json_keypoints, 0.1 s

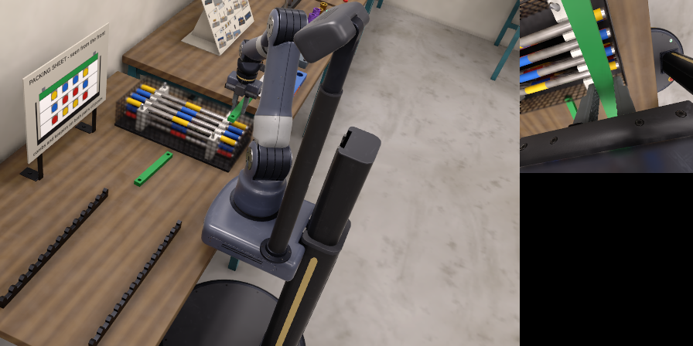R 271 -318 1026, 0 0 -100, -100 -2 0, 23. Base. Camera -186 1260 2137, 16 -75 -64, -91 -36 21
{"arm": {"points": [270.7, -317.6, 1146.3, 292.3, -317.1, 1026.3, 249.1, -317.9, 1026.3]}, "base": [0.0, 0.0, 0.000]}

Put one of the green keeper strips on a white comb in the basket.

{"arm": {"points": [305.5, -321.2, 1124.0, 315.4, -320.9, 1004.0, 295.4, -321.3, 1004.1]}, "base": [0.0, 0.1, 0.000]}
